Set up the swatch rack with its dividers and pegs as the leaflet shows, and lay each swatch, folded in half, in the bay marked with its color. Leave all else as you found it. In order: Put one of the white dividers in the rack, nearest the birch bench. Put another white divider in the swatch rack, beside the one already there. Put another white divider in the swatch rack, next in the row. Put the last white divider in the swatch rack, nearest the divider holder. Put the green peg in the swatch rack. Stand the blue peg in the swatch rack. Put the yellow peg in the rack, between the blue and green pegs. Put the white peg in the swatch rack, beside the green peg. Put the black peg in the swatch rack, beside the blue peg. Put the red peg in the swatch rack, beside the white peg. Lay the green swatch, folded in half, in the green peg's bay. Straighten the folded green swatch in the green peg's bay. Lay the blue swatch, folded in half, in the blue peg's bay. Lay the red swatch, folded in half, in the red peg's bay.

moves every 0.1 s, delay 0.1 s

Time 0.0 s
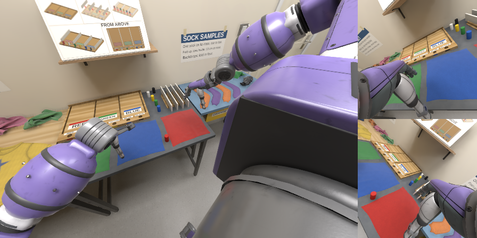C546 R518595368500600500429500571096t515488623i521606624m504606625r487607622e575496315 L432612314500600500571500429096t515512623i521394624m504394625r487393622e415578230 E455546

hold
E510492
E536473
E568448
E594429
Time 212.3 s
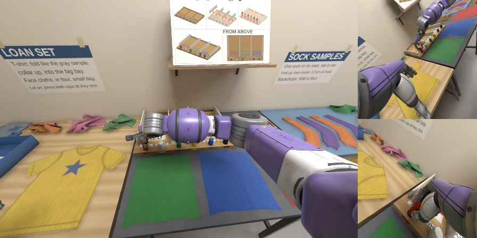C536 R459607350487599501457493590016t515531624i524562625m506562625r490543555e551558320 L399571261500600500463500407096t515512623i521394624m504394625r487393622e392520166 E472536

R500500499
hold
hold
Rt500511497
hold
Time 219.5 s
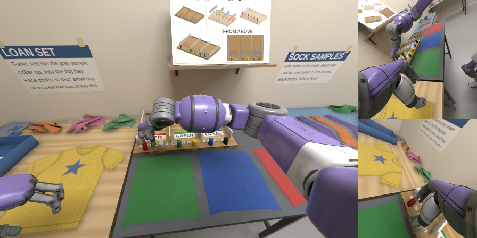C536 R471595337500600500425500567043t515518624i523576625m506577625r490540566e565550318 L430577268500600500426500433046t515484624i524423626m506423625r490460566e391556188 E472536

R510504492500485500500 L538514513500513500500t500499500i500501500m500501500r500499500
R510505494499485500500 L539515512500513500500i500498500r500500501
R509505495499485500500 L538516511500512500500
R509506495500485500500 L538517511500512500500t500502500
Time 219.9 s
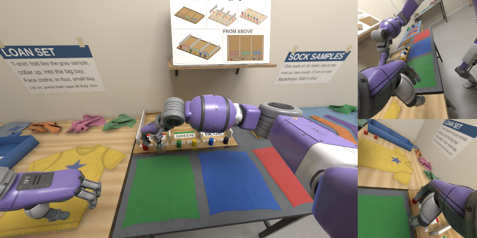C536 R476596334500600500412500548043t515518624i523576625m506577625r490540566e572549316 L446583274500600500413500450040t515480624i524426625m506425625r490459566e395565204 E472536

R509506495500485500500 L538517511500512500500
R510506496500485500500e510495497 L538517511500512500500
R510506496500485500500 L539517511500512500500
R509506495500485500500 L539517512501512499500
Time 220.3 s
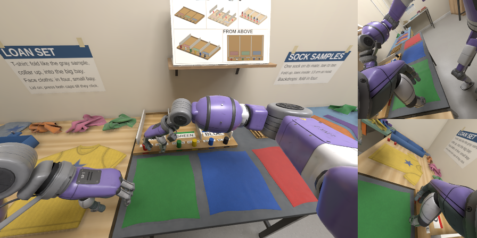C536 R480599331500600501403500526043t515518624i523576625m506577625r490540566e577548314 L463591279499600499406499467043t515482624i524424625m506424625r490460567e402573219 E472536

R509506494499484500500 L538517511501511499500
R509506495499484500500 L537520510500511500500
R509509496500486500500 L533524509500509500500
R508521496500488500500 L526531506500506500500
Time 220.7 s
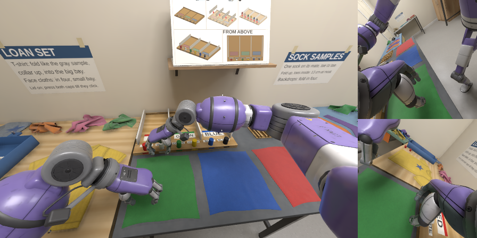C536 R480602333500600500400500503043t515518624i523576625m506577625r490540566e576548316 L476599287500600500401500484043t515482624i524424625m506424625r490460567e408578235 E472536

R505532497500491500500 L519536503
R502531498 L513531501501501499500
R501524500 L508523500
R500512501 L503511501
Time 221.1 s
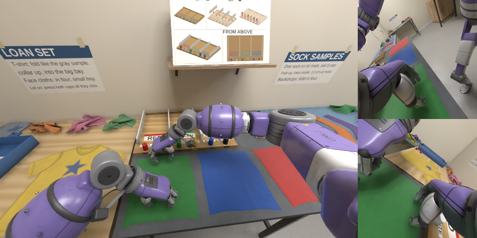C536 R483613332500600500400500490043t515518624i523576625m506577625r490540566e576553315 L485613289500600499400500490043t515482624i524424625m506424625r490460567e415585236 E472536

L501504500
hold
R500500499 L500500500
hold
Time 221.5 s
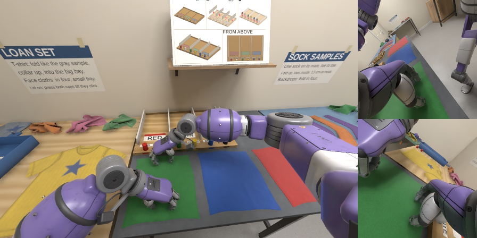C536 R483616332500600500400500490043t515518624i523576625m506577625r490540566e576555315 L486616289500600500400500490043t515482624i524424625m506424625r490460567e416586236 E472536

hold
hold
R500501500 L500501500
R500504500 L500503500
R500505500 L500505500
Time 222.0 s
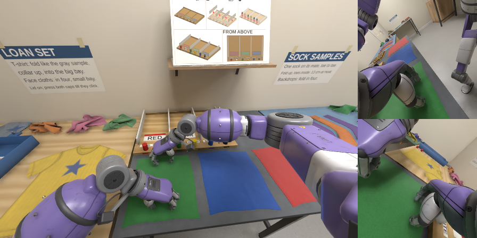C536 R483617332500600500400500490043t515518624i523576625m506577625r490540566e576555315 L486616289500600500400500490043t515482624i524424625m506424625r490460567e416586236 E472536

R500505500 L500505500
R500504500 L500504500
R500503500 L500503500
R500503500 L500502500
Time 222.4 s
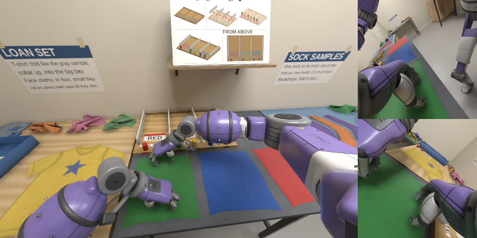C536 R483618332500600500400500490043t515518624i523576625m506577625r490540566e576556315 L486618289500600500400500490043t515482624i524424625m506424625r490460567e416586235 E472536

Ri500501500 L500502500
hold
Ri501501500
Lm501499500
hold
Ri500502500
Lm500499500
hold
Rt500505500i500496500m500496500 Lt500495500i500505500m500504500
hold
R501502500i500496500m500496500 Lm500505500
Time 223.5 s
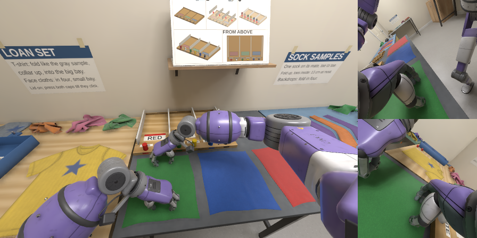C536 R482619332500600500400500491043t515518624i524575625m506576625r490540566e575556315 L486618290500600500400500490043t515482624i524424625m507424625r490460567e416586235 E472536

Ri500495500m500496500 Lt500496500i500506500m500505500
R500502500t500505500m500496500 Lt500496500m500505500
Ri500495500m500496500 Lt500496500i500501500m500505500
Rt500505500i500495500m500496500 Lt500496500m500505500
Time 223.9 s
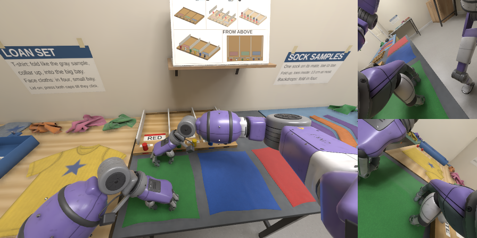C536 R483618332500600500400500491037t515519624i524572625m506570625r490540566e576556315 L486618290501600500401501490034t515478624i524426626m507431625r490460567e416587235 E472536

Rt500501500i500494500m501496501 Lt500495500m500505500
Ri500494500m501496501 Lt500495500m500505500
Ri500493500m500495500 Lt500494499m500505500
Ri500492499m500494499 Lt500494499m500505500
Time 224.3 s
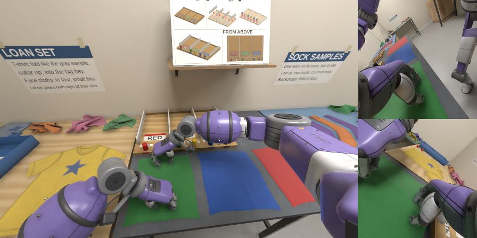C536 R482618332499600500400500491033t515519625i524568626m507566626r490540566e576556315 L486618290500600500401501490029t515475625i524425626m507437625r490460567e416586235 E472536

Ri499496499m500494500 L500502500m500505500
Rm500495500 Lt500496500m500505500
Rm500495500 Lm500505500
Rm500494500 Lt500497500m500505500
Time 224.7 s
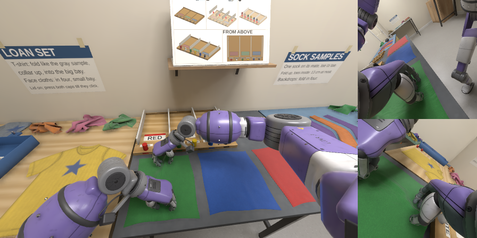C536 R482618332499600500400499491026t515520625i524564626m507559626r490540566e576556315 L486618290501600500400501490020t515469624i524425626m507444625r490460567e417586235 E472536

Rm500494500 Lt500497500m500505500
Ri500499500m500494500 Lt500496500m500505500
Rt500504500m500498499 Lm500505500
Rt501513498i500495499m499495497r500500499 Lt500496500
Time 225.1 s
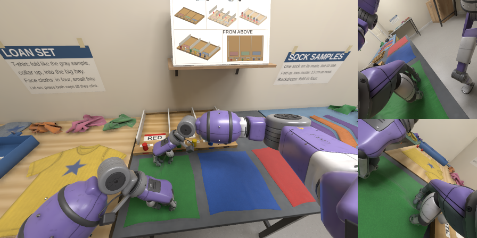C536 R482618332499600500400499490023t515520625i523563625m507554626r490540566e576556315 L486618290501600500400501490014t515466624i524425626m507450625r490460567e417586235 E472536

Rt501522495i499490497m499491495r500500497 Lt500496500
Rt502526492i498488496m499489494 L499503499t500496500
R499502500t502520494i499491497r500500497 Lt500495500
Rm499493497r500500497 L499502500t500495500
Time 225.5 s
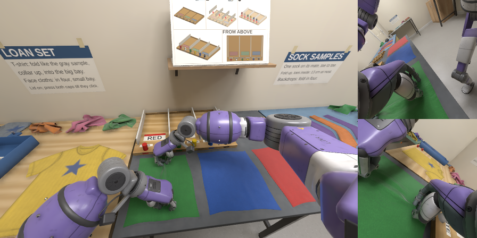C536 R483619332500600500400500490000t516536622i523555623m506547623r490540563e575556315 L486618290501600500400501490009t515463625i524425626m507452626r490460567e416586235 E472536

R500501501i500496499m498492497 Lt500494500
R500502501t501514495i499495499m498491496r500500497 Lt500492499
Rt500514495m499490496r500501497
Rt500514495i499494498 Lt501489496i499506499m499505497r500500499
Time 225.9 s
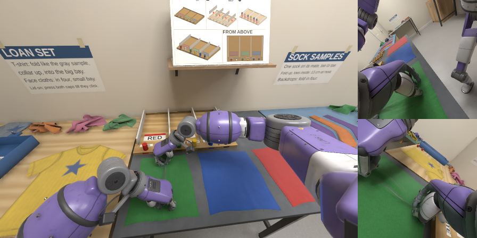C536 R483619332500600500400500490000t517538622i523552623m504545623r490540560e575556315 L486618290500600500400500490006t515461626i524426626m507452626r490460567e416586235 E472536

Rt500515495i499494498r500501498 L501502500t502481492i499510498m498509495r500500497
R500503499t500516494i499493498m498491495r500501498 Lt502474488i499512497m498512493
Rt499517494 Lt501478490r500500497
R500502499i498492498r500501499 Lt500489494r500500497
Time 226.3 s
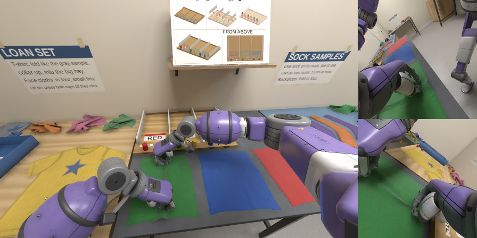C536 R483619332499600500400499491000t519537622i523552623m507545624r490542557e576556315 L486619289500600500400500490000t518447621i523435624m505457623r490460564e417586235 E472536

Rr500501499 Lr500500497
Rt499518493m498492495 L500501500r500500497
R501503499 L500502500r500500497
hold
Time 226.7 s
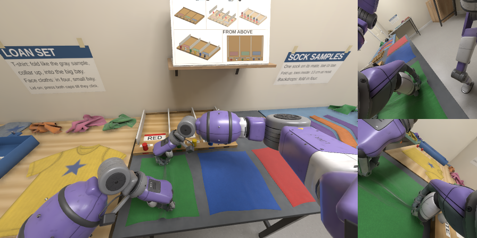C536 R482619332499600500400499491000t518537623i523551624m506544624r490543555e575556315 L486619289500600500400500490000t518444619i523435624m505461621r490460560e417587235 E472536

Ri499492497 Lr500499497
hold
Rt499519493 L499502500
R501502499 Lr500499499
hold
R500503499 L500502500r500499499
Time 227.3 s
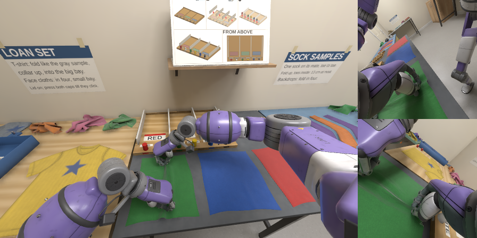C536 R483619332499600500400499491000t519537623i524551624m506544624r490543555e576556315 L486619289501600500400501490000t518444619i523435624m505461621r490458556e417587235 E472536

Lr500499499
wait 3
R501502499
hold
hold
R500500499 L500498500
R500498499 L499494500
R500495499 L500491500
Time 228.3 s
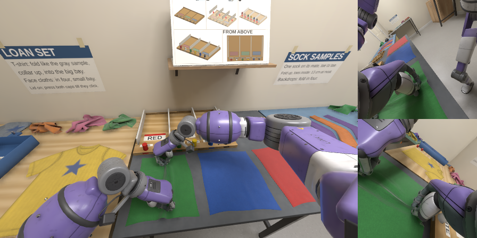C536 R483618332500600500400500490000t519537623i524551625m506544624r490543555e576556315 L486618289500600500400500490000t518444619i523435624m505461621r490457555e417586235 E472536

R501494500 L500491500t500492496m500503498
L500495500t497512505i500497501m501493504r500503511
R500499500 Lt497510505i500500501
Li500500502
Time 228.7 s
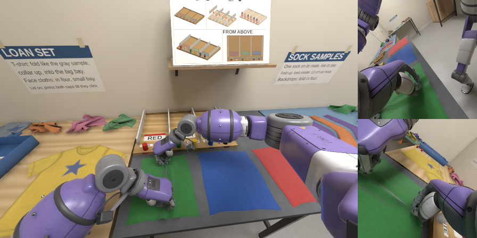C536 R483617332500600500400500490000t519537623i524551625m506544624r490543555e576555315 L486615289500600500400500490000t517447621i523434624m505459622r490460561e416586236 E472536

R500500500 Lt497511503i500506501m501487503
R500499500 L500498500t497517502i500504501m501486502
R500496500 L500496500t498518501i500497500m501482502
R500494500 L500495500t498519501i500489500m500482502
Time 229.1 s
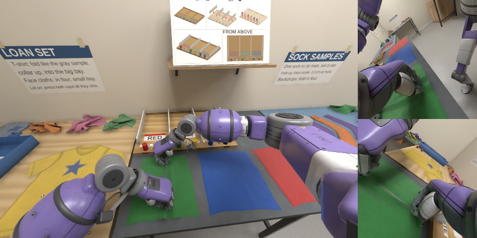C536 R483616332500600500400500490000t519537623i524551625m506544624r490543555e576555315 L486615289500600500400500490002t516460624i523438626m506447624r490460566e416585236 E472536

R500494500 L500494500t499522500i500485499m500479500
R500494500 L500494500t499523500i500483500m500477500
R500495500 L500495500t500519500i500486500m500481500
R500496500 L500496500i500491500
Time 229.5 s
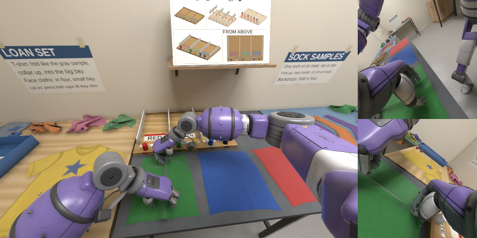C536 R483614332500600500400500490000t519537623i524551625m506544624r490543555e576554315 L486612289500600500400500490050t515486625i524420626m506420625r490460566e416585237 E472536

hold
hold
hold
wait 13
L501504500
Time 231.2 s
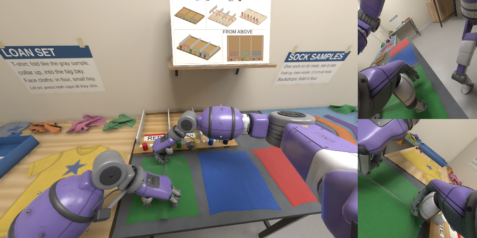C536 R483613332500600500400500490000t519537623i524551625m506544624r490543555e577554315 L486611289500600500400500490065t515493625i524414625m506413625r490460566e416584237 E472536

L502508500
L502510500
L502510500
L502510500
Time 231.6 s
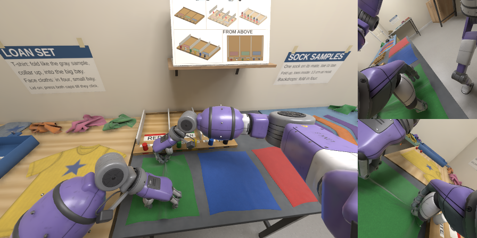C536 R483613332500600500400500490000t519537623i524551625m506544624r490543555e577554315 L486614289500600500400500490065t515493625i524414625m506413625r490460566e416585236 E472536

L501509501
L501505501
hold
hold
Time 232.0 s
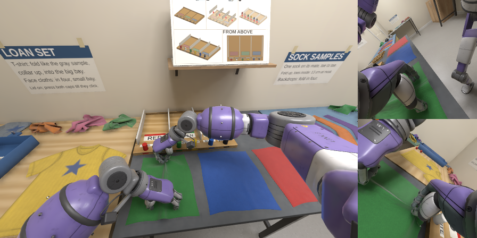C536 R483613332500600500400500490000t519537623i524551625m506544624r490543555e577554315 L487618290500600500400500490065t515493625i524414625m506413625r490460566e417586236 E472536

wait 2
L499501500
L499502500
L500502500
hold
